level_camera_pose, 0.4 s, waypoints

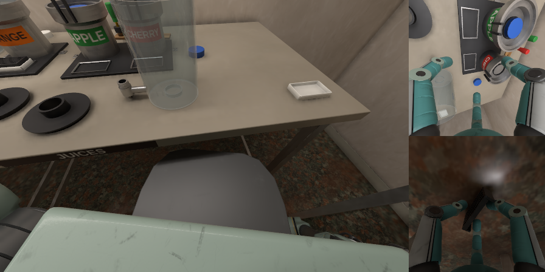R 435 1013 30, 0 100 -1, -80 0 60, 42, tips 0 -29 147, 25 14 147, -25 14 146. L -272 0 391, 3 93 37, -67 -26 70, 100, tips 0 58 147, 50 -29 147, -50 -29 147. Base. Camera 1050, 0 81 59, 100 0 0
R609753258500600499420500560042t500500500i500500500m500500500 L432500348503593537433474570100t500500500i500500500m500500500 B500500500

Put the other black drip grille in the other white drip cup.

R609753258500600499420500560025t500510500i492495500m506496500
